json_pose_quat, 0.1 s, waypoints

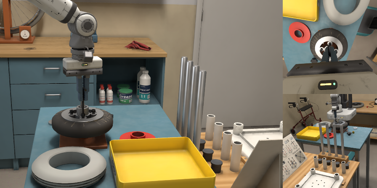R 547 199 165, 0 0 -100, -97 -23 0, 5. Base. Camera 511 -932 534, 18 94 -30, 98 -18 4
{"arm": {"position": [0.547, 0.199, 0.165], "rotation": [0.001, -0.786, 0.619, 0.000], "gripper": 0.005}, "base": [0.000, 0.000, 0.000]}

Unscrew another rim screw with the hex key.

{"arm": {"position": [0.547, 0.200, 0.164], "rotation": [0.001, -0.917, 0.398, 0.001], "gripper": 0.000}}
